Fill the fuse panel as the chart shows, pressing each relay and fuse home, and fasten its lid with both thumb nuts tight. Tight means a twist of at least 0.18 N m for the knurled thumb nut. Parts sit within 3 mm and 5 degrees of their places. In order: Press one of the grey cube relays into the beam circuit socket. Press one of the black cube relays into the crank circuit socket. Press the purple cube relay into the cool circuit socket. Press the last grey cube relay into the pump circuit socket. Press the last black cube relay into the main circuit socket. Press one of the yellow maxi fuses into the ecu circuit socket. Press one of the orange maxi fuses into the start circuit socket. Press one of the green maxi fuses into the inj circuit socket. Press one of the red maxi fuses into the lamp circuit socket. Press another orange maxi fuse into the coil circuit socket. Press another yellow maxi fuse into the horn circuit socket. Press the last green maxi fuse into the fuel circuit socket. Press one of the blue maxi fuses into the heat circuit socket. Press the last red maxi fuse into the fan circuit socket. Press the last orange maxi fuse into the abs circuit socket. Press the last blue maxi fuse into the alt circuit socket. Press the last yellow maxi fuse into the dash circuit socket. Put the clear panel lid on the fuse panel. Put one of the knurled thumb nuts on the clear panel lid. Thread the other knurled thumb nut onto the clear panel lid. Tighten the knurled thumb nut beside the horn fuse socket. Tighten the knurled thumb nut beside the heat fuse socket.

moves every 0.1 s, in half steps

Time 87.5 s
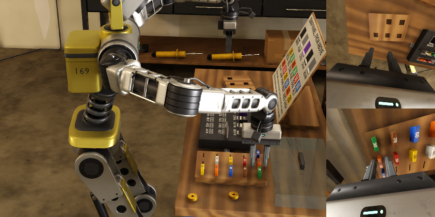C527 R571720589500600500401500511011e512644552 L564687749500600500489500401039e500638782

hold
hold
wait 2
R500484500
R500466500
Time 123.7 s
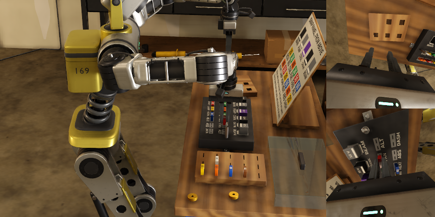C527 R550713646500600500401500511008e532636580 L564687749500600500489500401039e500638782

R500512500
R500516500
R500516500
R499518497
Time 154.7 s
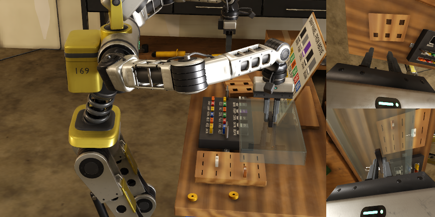C527 R576685598500600500401501511013e516631558 L564687748500600500489500401039e500638782

R458498600
R462498602
R464498601
R467498601e529482548
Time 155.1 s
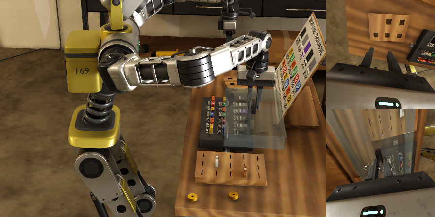C527 R568685619500600500401500511013e521629565 L564687749500600500489500401039e500638782

R467498601e530480553
R467498601e531484559
R466498602e530486563
R466498599e527486568
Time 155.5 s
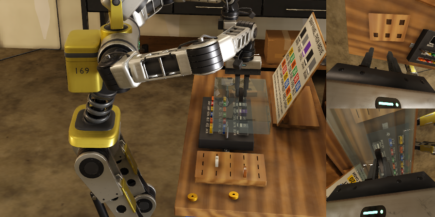C527 R561685641500600500401500511013e527626577 L564687749500600500489500401039e500638782

R468498596e525488571
R471502591e521494569
R479518565e516502551
R487532537
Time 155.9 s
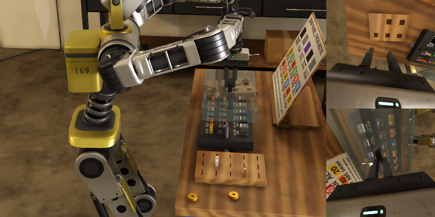C527 R555687660500600500401500511013e532624592 L564687749500600500489500401039e500638782

R496544514
R498548503
R500542500
R500534500
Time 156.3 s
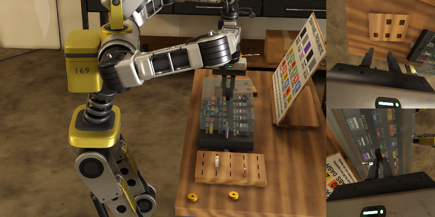C527 R554697661500600500401500511013e534629593 L564687749500600500489500401039e500638782

R500518500
hold
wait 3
R501498498
R499502497
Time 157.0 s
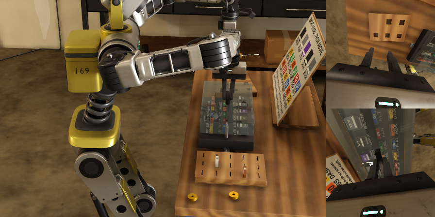C527 R554699661500600500401500511013e534630594 L564687749500600500489500401039e500638782

R499506497
R500508500
R500506500
R500508500
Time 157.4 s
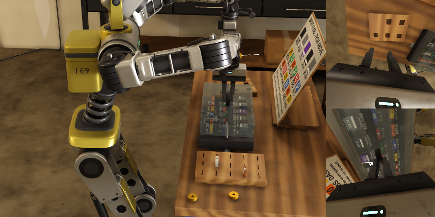C527 R554701661500600500401500511013e535631593 L564687749500600500489500401039e500638782

R498508499
R500508500
R499508502
R499508502
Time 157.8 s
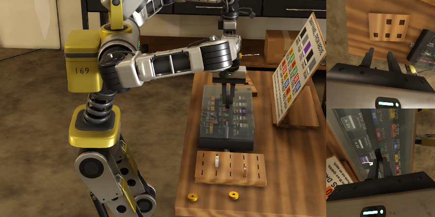C527 R554703661500600500401500511013e535632594 L564687749500600500489500401039e500638782

R500508500
R500506500
R500504500
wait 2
R500500500
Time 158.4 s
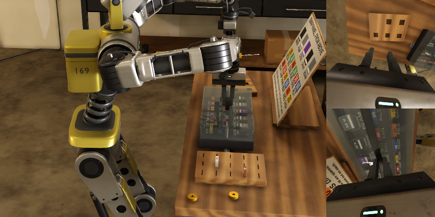C527 R554705661500600500401500511013e535633594 L564687749500600500489500401039e500638782

R500500500500500500520
hold
hold
hold
R500496500
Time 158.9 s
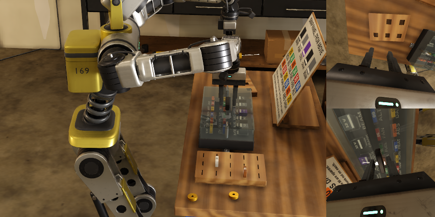C527 R554705661500600500401500511033e535633594 L564687749500600500489500401039e500638782

R500484500
R499468497
R498456484
R498452467500500500512
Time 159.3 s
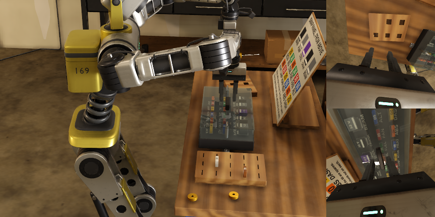C527 R554700661500600500401500511033e534630592 L564687749500600500489500401039e500638782

R498468434
R496488401e465492412
R494500379e453498397
R493500373
